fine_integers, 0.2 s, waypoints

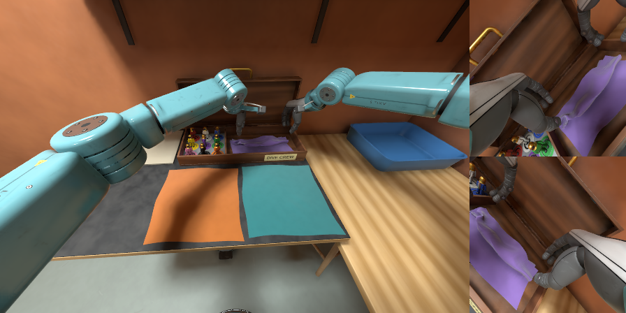R 695 -240 98, 7 1 -100, 97 22 8, 32, tips 15 24 124, 21 70 125, 4 70 126. L 691 -50 98, 7 -2 -100, -98 20 -7, 31, tips 15 -24 124, 21 -70 125, 4 -70 125. Base. Head -3 43. Camera 185 -4 426, 73 -4 -68, -5 -100 0
69478,-23965,9843,19349,24094,885,3150,1534,2364,12425,2117,7021,12530,430,7008,12574,69146,-5039,9815,-19611,23967,-909,3148,1517,-2358,12429,2097,-7023,12544,443,-6989,12530,0,0,0,-508,7499

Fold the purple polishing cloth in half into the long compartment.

69530,-23885,9835,19310,24044,1062,3227,1535,2338,12451,2125,7048,12539,434,7015,12571,68198,-3989,11815,-19537,23895,-1055,3237,1518,-2328,12459,2089,-7055,12551,447,-6993,12565,0,6,0,-509,7475
